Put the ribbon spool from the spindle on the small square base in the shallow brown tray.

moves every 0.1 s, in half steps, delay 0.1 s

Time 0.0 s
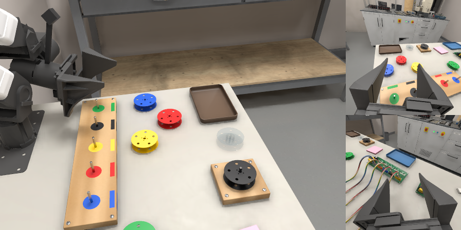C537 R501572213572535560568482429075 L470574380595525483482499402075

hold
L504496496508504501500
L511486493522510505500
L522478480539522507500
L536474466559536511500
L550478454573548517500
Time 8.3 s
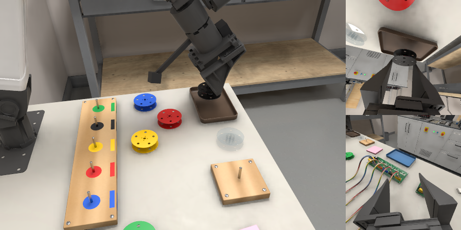C537 R501572213572535560568482429075 L523591391548587510475503597052

L499520508
L501530506500496504500
L504542504
L504554504
L504562502
L504560502
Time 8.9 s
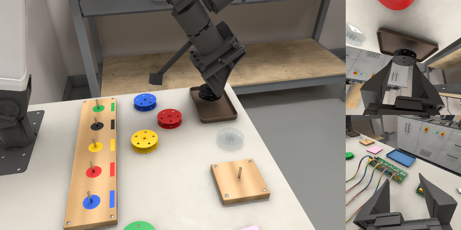C537 R501572213572535560568482429075 L523594391547588509475503597052

L504556502
L504546504
L504536504
hold
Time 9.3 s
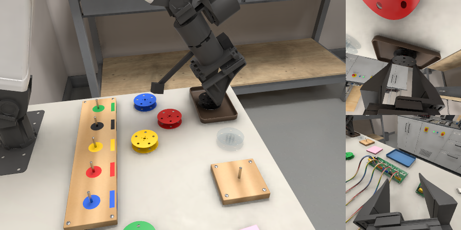C537 R501572213572535560568482429075 L524599391546588509475503597052

hold
L496526504
hold
L494526503499498506523
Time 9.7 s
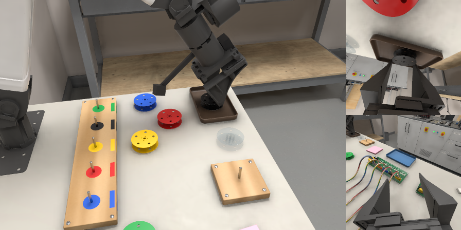C537 R501572213572535560568482429075 L525599392548587510475503597052

hold
hold
hold
L496512502
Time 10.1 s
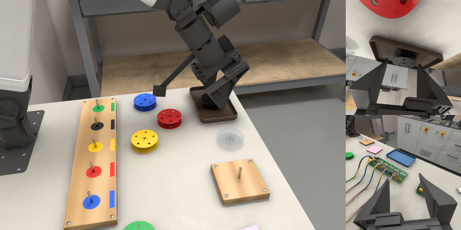C537 R501572213572535560568482429075 L524600392547588509475503597075

L502482504502498498500
L507446505503498494500
L504420502503498492500
L498392502
L484362498
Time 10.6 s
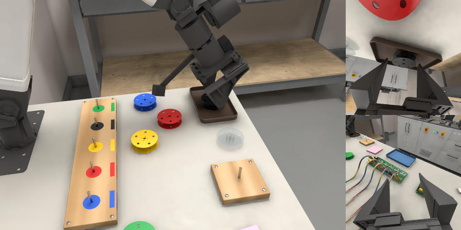C537 R501572213572535560568482429075 L524598391547588509475503597075

L465348492
L435366486502498498500
L412396480499498508500
L408428481
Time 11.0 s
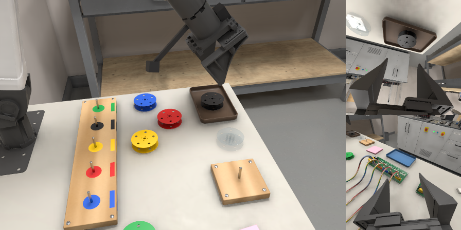C537 R501572213572535560568482429075 L521579390552585511475503597075

L419454484
L437474489
hold
L468496496
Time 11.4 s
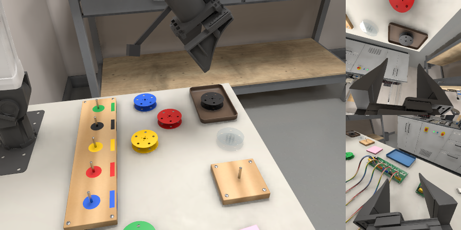C537 R501572213572535560568482429075 L513573389549586510475503597075

hold
hold
hold
hold
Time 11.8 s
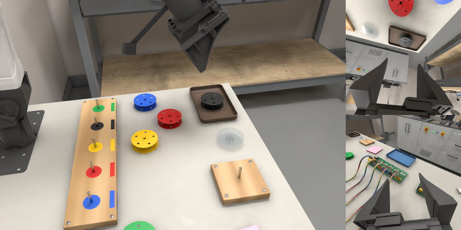C537 R501572213572535560568482429075 L512573388548587510475503597075

hold
hold
hold
hold
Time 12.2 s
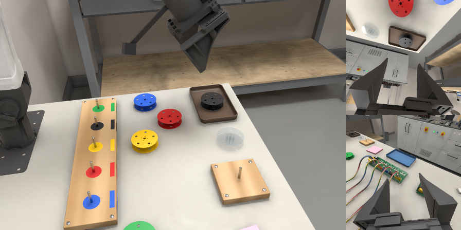C537 R501572213572535560568482429075 L512573388548587510475503597075

hold
hold
hold
hold
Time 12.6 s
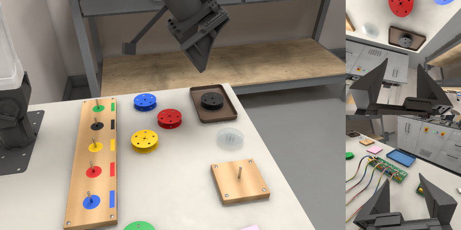C537 R501572213572535560568482429075 L512573388548587510475503597075

done
